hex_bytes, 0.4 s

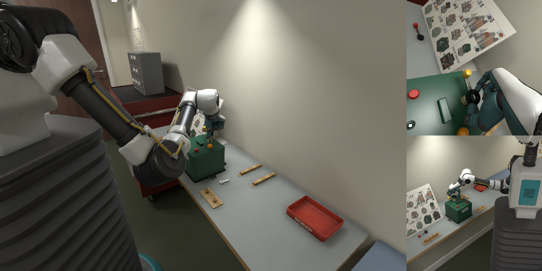R 25 380 760, -2 100 1, 30 0 95, 15, tips 17 26 107, 17 66 108, 7 45 63, -10 43 56, -22 42 51. Base. Camera 1333, -1 44 90, 100 3 0

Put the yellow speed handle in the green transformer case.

80480187F821809785FF7800800800800800800800800800800800800800800800800800800
